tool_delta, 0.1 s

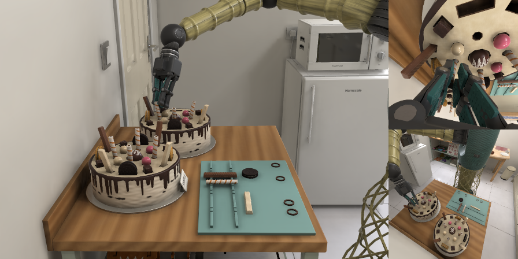R -117 371 1255, -18 83 -53, 86 -13 -49, 10. Base. Camera 512, -1 35 94, 100 2 0

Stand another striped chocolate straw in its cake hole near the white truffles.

R503500503500500500498 B500500500
